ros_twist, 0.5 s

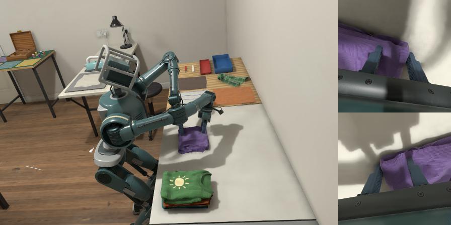R 469 39 20, -25 -15 -96, 5 -99 15, 49. L 344 34 18, 10 -16 -98, -3 99 -16, 48. Base. Camera 465 -1272 950, -12 85 -51, 99 5 -14

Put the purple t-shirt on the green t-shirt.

right_twist: {linear: {x: 0.000, y: -0.009, z: 0.000}, angular: {x: 0.02, y: -0.01, z: 0.00}}
right_gripper: {position: 0.039}
left_twist: {linear: {x: 0.000, y: -0.009, z: 0.001}, angular: {x: 0.02, y: 0.00, z: 0.00}}
left_gripper: {position: 0.038}
cmd_vel: {linear: {x: 0.000, y: 0.000}, angular: {z: 0.000}}
